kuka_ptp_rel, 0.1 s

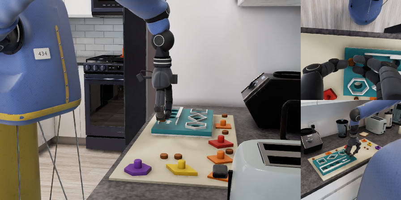R joints 116 20 -113 118 -67 15 78, 631 1 60, 1 0 -100, -31 95 0, 10, tips 0 -17 158, 15 15 160, -15 15 160. Torso joints 654. Camera 1178 -1111 370, -46 87 -19, 88 47 0

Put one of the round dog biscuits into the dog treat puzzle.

PTP_REL {A1 -0.20, A2 -2.23, A3 0.85, A4 -0.68, A5 0.06, A6 0.26, A7 1.78}
GRIP(0.0)
SET_torso({t1 -1.2})
